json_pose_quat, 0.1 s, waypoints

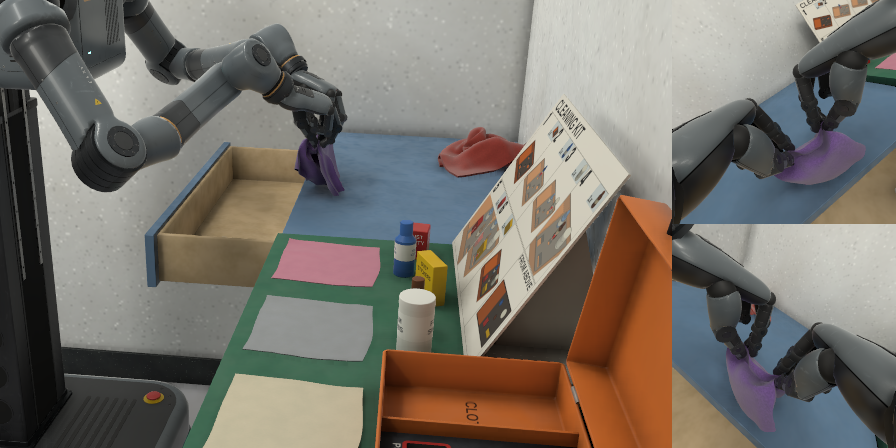R 527 68 914, 13 27 -95, 95 23 20, 0, tips 14 41 123, 24 53 126, 6 56 121, -14 43 57. L 529 137 912, 13 -26 -96, -96 22 -19, 0, tips 16 -38 123, 24 -53 126, 6 -57 122, -14 -43 57. Base. Camera 684 -1485 1336, -7 93 -36, 100 9 3
{"right": {"position": [0.527, 0.068, 0.914], "rotation": [0.031, -0.601, -0.785, -0.149], "gripper": 0.000, "thumb": [0.014, 0.041, 0.123], "index": [0.024, 0.053, 0.126], "middle": [0.006, 0.056, 0.121], "ring": [-0.014, 0.043, 0.057]}, "left": {"position": [0.529, 0.137, 0.912], "rotation": [0.030, 0.608, -0.780, 0.146], "gripper": 0.000, "thumb": [0.016, -0.038, 0.123], "index": [0.024, -0.053, 0.126], "middle": [0.006, -0.057, 0.122], "ring": [-0.014, -0.043, 0.057]}, "base": [0.000, 0.000, 0.000]}

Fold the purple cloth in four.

{"right": {"position": [0.478, 0.067, 0.894], "rotation": [0.015, -0.599, -0.785, -0.157], "thumb": [0.021, 0.071, 0.108], "index": [0.022, 0.031, 0.115], "middle": [0.006, 0.049, 0.118], "ring": [-0.013, 0.042, 0.057]}, "left": {"position": [0.479, 0.137, 0.892], "rotation": [0.017, 0.602, -0.783, 0.159], "thumb": [0.021, -0.071, 0.107], "index": [0.022, -0.031, 0.116], "middle": [0.006, -0.048, 0.118], "ring": [-0.013, -0.042, 0.057]}, "base": [0.000, 0.000, -0.001]}
